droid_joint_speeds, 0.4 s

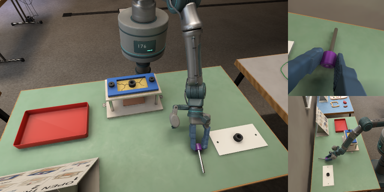R joints -18 74 75 47 -25 151, 822 175 25, 77 -7 -64, -9 -100 0, 29. Torso joints 251. Base. Camera 1069 -74 695, -64 5 -77, 7 100 1

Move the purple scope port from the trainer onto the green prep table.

[0.01, -0.12, 0.11, 0.02, 0.02, -0.03, 0.54, 0.000, 0.000, 0.000, 0.000]
